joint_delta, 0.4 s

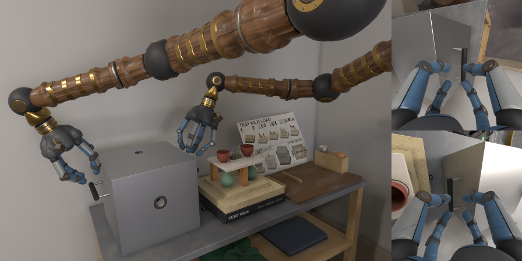R joints 15 61 -74 80 72 -76 13, 725 155 259, 0 46 -89, 71 63 32, 47, tips 0 -33 179, 34 0 179, 0 34 179, -34 0 179. L joints 5 81 99 59 -76 -102 -111, 725 546 261, 0 -46 -89, -71 63 -32, 47, tips 0 34 179, 34 0 178, 0 -34 178, -34 0 178. Torso joints 483. Base. Camera -170 613 600, 85 -46 -26, -49 -87 -5

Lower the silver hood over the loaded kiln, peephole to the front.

R490475492469482527477501t500500500i500500500m500500500r500500500 L507473516477515533504501i500500500m500500500r500500500 B500500500
